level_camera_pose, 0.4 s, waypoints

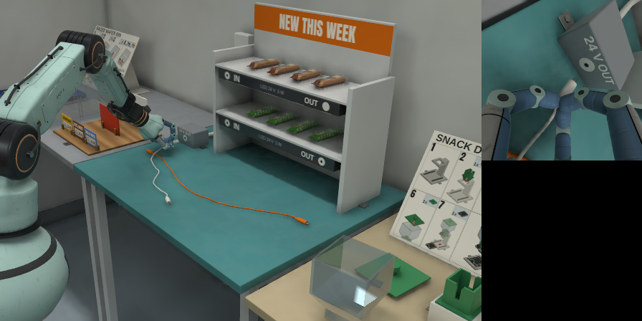R -239 699 1724, 56 71 42, 81 -35 -47, 1, tips 0 -10 133, 4 2 131, -8 7 133. Base. Camera 726, 0 41 91, 100 -1 0
R440675681556571542581465453001t500500500i500500500m500500500 B500500500

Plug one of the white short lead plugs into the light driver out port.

R441675681556571543581465453000t500508495i495497496m509493493 B499500500
